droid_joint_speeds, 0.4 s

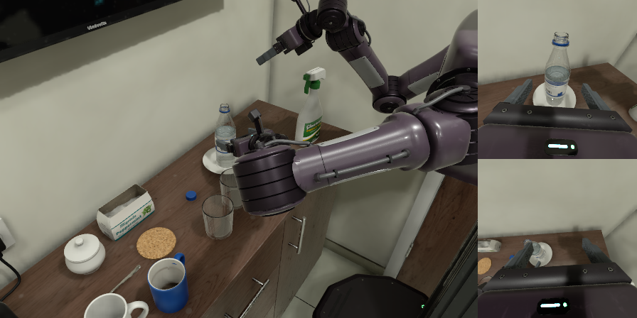R joints 39 7 -35 117 2 -105 -147, 566 -43 350, 74 2 -67, 2 -100 -1, 99. L joints 80 52 -122 112 23 -37 -99, 583 105 142, 86 -35 -37, -38 -93 0, 99. Torso joints 748. Camera 75 795 757, 45 -63 -63, -81 -58 0

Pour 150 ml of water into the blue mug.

[0.00, 0.00, 0.00, 0.01, 0.00, 0.00, 0.00, 0.10, -0.15, -0.37, 0.12, -0.55, -0.09, 0.14, 0.19, 0.10, 0.000]
